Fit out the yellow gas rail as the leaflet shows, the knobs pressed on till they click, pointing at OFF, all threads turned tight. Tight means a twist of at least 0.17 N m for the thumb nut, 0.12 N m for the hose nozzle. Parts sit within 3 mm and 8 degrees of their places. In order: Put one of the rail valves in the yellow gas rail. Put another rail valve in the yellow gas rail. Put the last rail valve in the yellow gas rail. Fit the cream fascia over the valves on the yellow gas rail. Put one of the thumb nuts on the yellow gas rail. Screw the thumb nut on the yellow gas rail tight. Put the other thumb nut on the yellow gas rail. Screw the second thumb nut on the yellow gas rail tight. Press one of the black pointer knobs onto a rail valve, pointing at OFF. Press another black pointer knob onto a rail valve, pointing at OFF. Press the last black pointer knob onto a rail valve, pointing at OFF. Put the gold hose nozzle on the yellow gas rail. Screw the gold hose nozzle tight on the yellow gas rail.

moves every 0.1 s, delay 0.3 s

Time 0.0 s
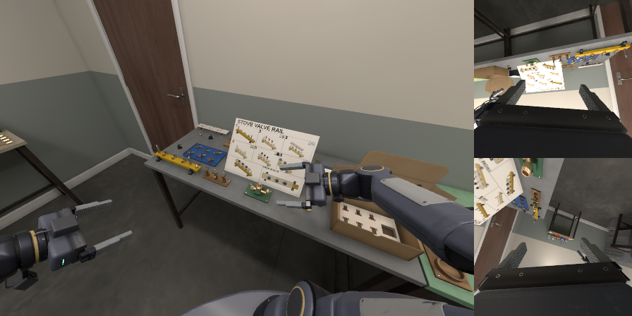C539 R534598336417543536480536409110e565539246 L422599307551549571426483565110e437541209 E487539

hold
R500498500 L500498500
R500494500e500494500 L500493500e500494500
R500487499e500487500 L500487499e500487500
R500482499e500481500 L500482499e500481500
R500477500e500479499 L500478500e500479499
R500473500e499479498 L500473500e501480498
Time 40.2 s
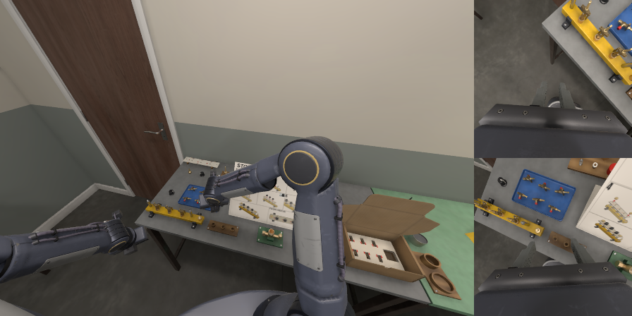C539 R480653353483592536596507527072e542546301 L402670320482593532588501548024e401551257 E487539

R561485498500502497500
R553487498500502497500
R543489499499502497500
R531492500
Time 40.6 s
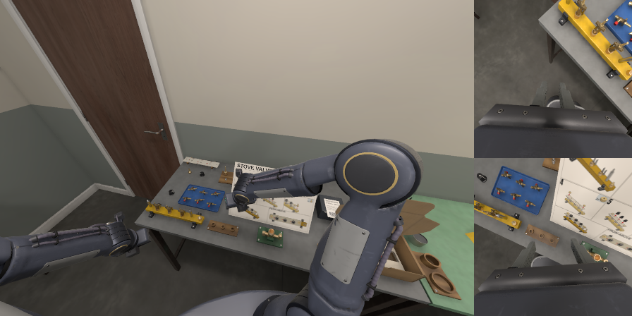C539 R506647351487593536597504525072e561542289 L403670320483593532588500547024e401551257 E487539

R519494500500501499500
R510497499
hold
hold
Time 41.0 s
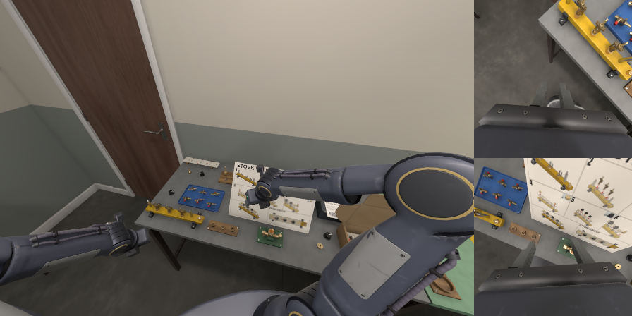C539 R523643351491593535597501523072e567541281 L403670320483593532588500547024e401552257 E487539

hold
hold
B500500501
B503503508
B507507520
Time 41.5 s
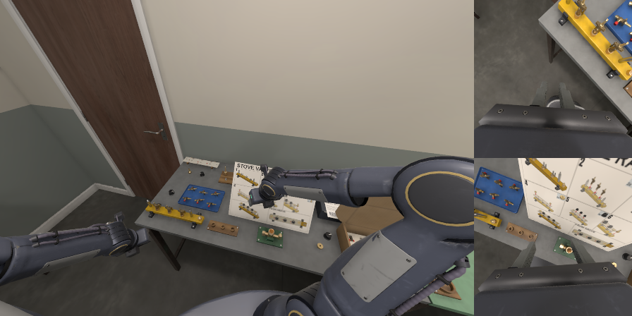C539 R524643351491593535597501523072e568541280 L403670320483593532588500547024e401551257 E487539

B511512535
B515517549
B519521558
B522524566
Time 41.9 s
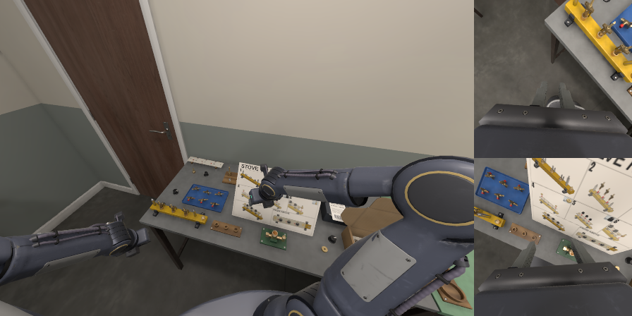C539 R524643351491593535597501523072e567541281 L403670320483593532588500547024e400552258 E487539

B522525570
B522526572
B522526572
B521523566
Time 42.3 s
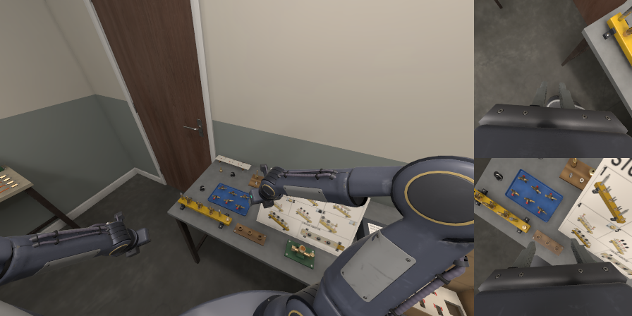C539 R524643351491593535597501523072e570541277 L403670320483593532588500547024e403552259 E487539

B518520557
B515517548
B511512534
B507507520
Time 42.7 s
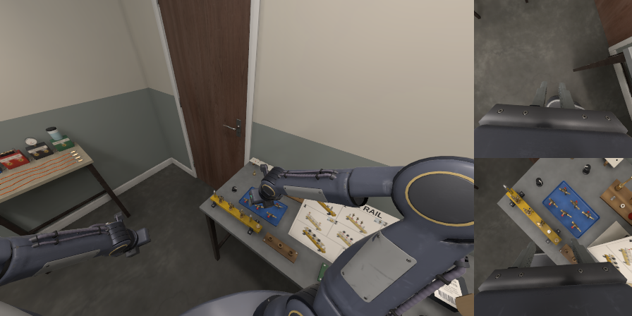C539 R524643351491593535597500523072e568541280 L403670320483593532588500547024e401551257 E487539

R502499499500500500500 B503502509
B506500512
B513499525
R499501502 B522500540
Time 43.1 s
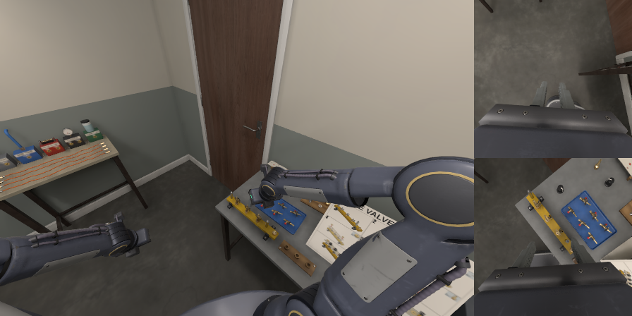C539 R524642351492593535597500522072e568541280 L403670320483593532588500547024e401551257 E487539

L499501501499500500500 B529500553
B534501563
B537501569
B539501573
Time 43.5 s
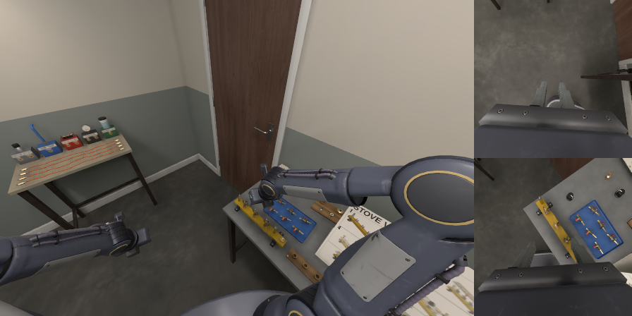C539 R524643351491593535597500523072e567541281 L403670320483593532588500547024e401552258 E487539

B537501570
B535501566
B532501561
B525500548
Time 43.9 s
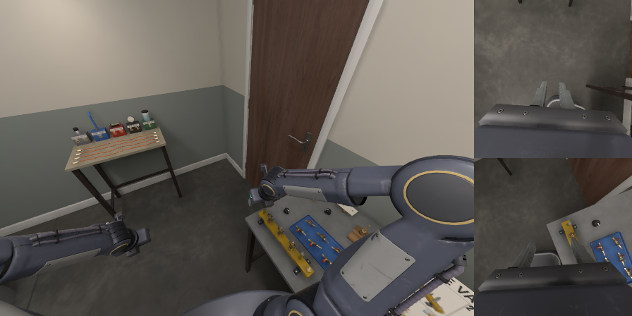C539 R524643351492593535597500522072e567541280 L403670320483593531588501547024e401552257 E487539

B519500535
B512500522
R501499499
hold
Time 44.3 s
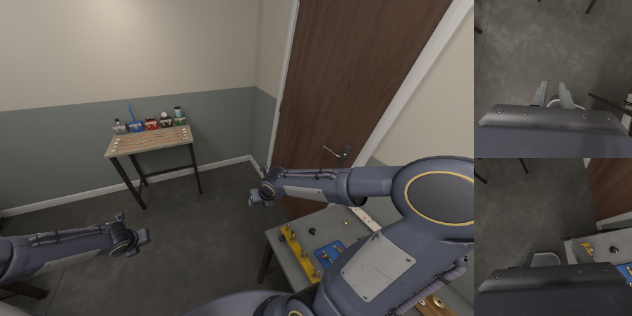C539 R524643350492593535597500522072e568541280 L403670319483593531588500547024e401551257 E487539

hold
hold
hold
hold
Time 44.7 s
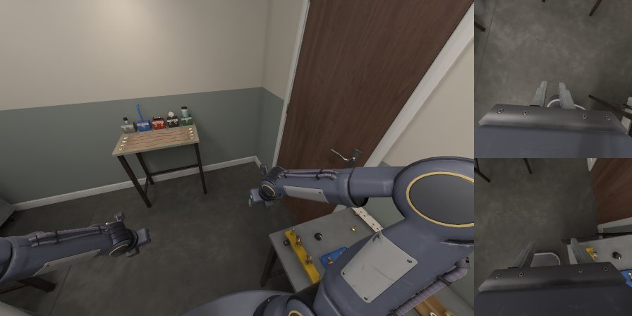C539 R524642351492593535597500523072e568541280 L403670320483593532588500547024e401551258 E487539

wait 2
E487500
E462500
E429500
E397500
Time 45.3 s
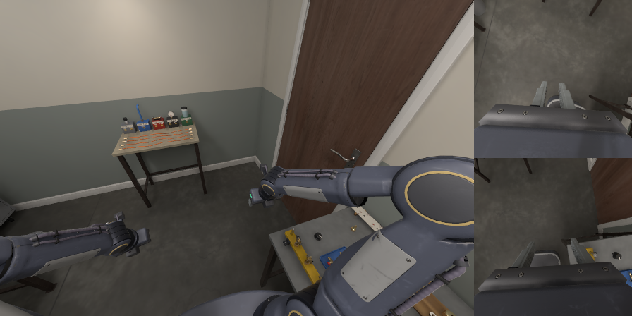C539 R523643351491593535597500524072e567541281 L402670319482593531588500548024e401552256 E487539

E373500
E362500
E364500
E380500
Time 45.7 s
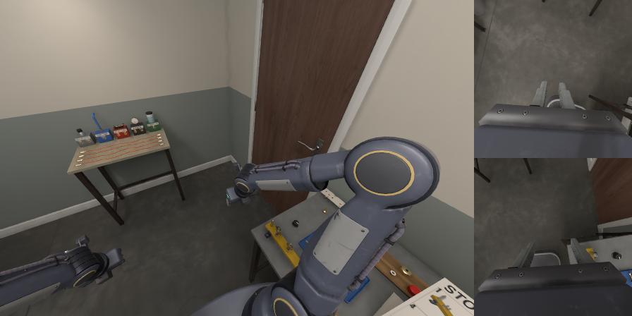C539 R476643351479593529582500558072e543541302 L376670276472593523564500577024e397552217 E465539

E408500
E444500
hold
hold
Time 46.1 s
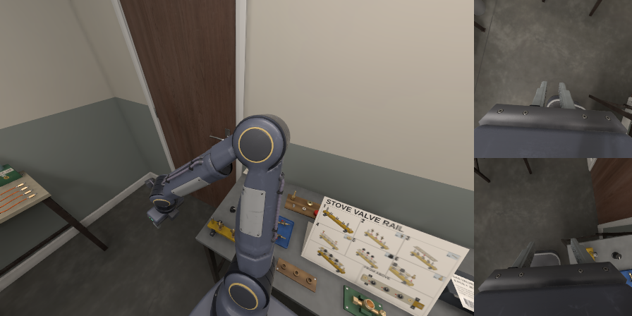C539 R421643324467593516545500590072e503541313 L368670211465593507520500598024e414552170 E437539

hold
hold
hold
hold
